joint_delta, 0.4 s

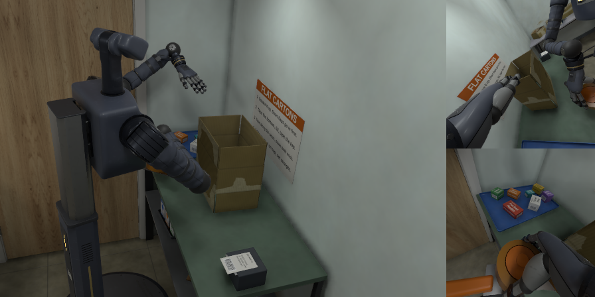R joints 42 -2 -81 99 24 -79 78, 332 212 112, -31 25 -92, 91 36 -21, 96, tips 15 -14 122, 21 107 124, 4 104 125, -13 100 122, -28 96 106. L joints 56 49 -22 79 104 -102 -57, 535 312 370, 2 -21 -98, -11 97 -21, 29, tips 55 -104 74, 27 -143 97, 5 -153 103, -17 -145 97, -40 -121 88. Torso joints 769. Base. Camera -437 -1278 1153, 53 69 -50, 82 -57 8

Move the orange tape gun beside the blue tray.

R591451434319573716357493t497523503i497477505m501482500r502493501l500501500 L500500501501501500501501t500500500i500500500m500500500r500500500l499498497 B500500500
